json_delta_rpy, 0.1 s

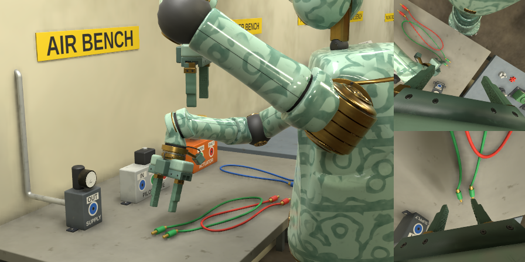R 478 -106 932, 15 29 -95, -89 45 0, 54. L 360 -4 1230, 0 0 -100, 0 100 0, 110. Base. Camera 70 1239 1434, 22 -95 -22, -97 -23 -1

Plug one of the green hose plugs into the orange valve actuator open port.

{"right": {"position": {"x": 0.5, "y": 1.4, "z": -3.7}, "grip": 0.27}}
